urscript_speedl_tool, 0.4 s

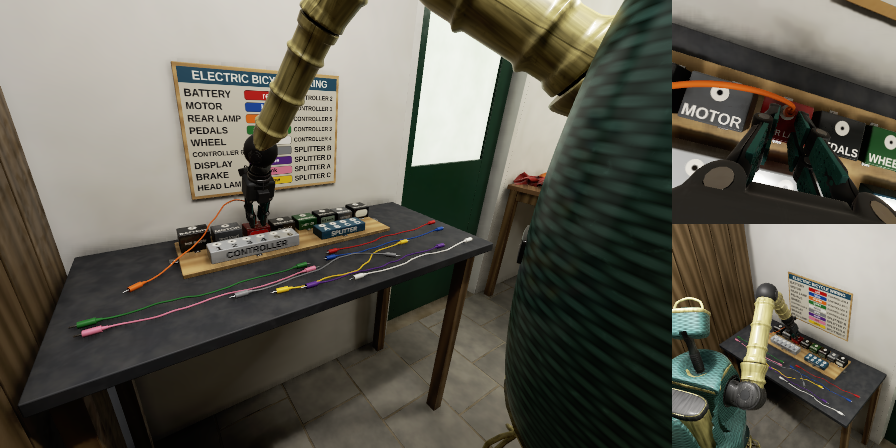R -235 331 861, -19 93 32, 85 0 53, 22. Base. Camera 408, 1 37 93, 100 -3 0

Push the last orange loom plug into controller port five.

speedl(in_tool([0.000, -0.002, -0.048, 0.00, -0.01, 0.01]), a=5)
rq_move(206)
set_base([0.000, 0.000, 0.000])
